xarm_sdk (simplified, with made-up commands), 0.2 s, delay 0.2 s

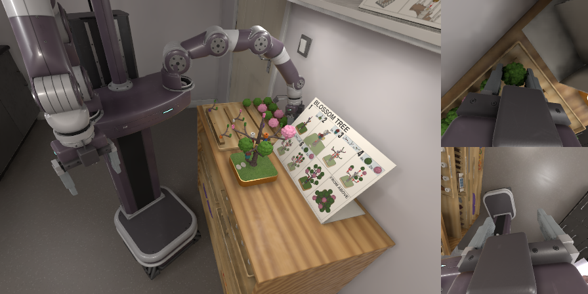R 324 -256 268, 0 0 -100, 0 -100 0, 94. L 401 631 69, 21 4 -98, 16 -99 -1, 49. Base. Camera 788 -317 701, -52 56 -65, 70 71 6
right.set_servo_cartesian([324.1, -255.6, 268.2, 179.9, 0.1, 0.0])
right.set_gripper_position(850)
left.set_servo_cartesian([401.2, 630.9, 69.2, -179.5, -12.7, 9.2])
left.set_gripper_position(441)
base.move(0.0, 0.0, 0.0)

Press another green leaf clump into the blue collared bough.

right.set_servo_cartesian([323.7, -256.2, 268.2, 180.0, 0.1, 0.0])
left.set_servo_cartesian([382.5, 575.2, 151.2, -179.0, -12.8, 5.4])
left.set_gripper_position(352)
